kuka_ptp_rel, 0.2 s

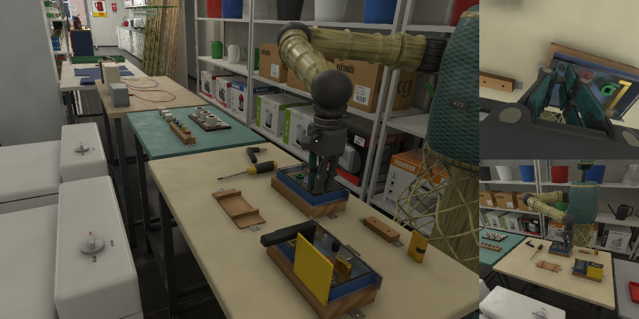R joints 96 22 79 96 96 81 72, 736 55 80, -2 1 -100, 1 -100 -1, 13. Torso joints 641. Camera 1216 625 452, -38 -83 -40, -91 41 2

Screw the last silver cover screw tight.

PTP_REL {A1 -0.18, A2 0.35, A3 0.39, A4 0.07, A5 -0.25, A6 0.86, A7 -22.00}
SET_torso({t1 -1.0})
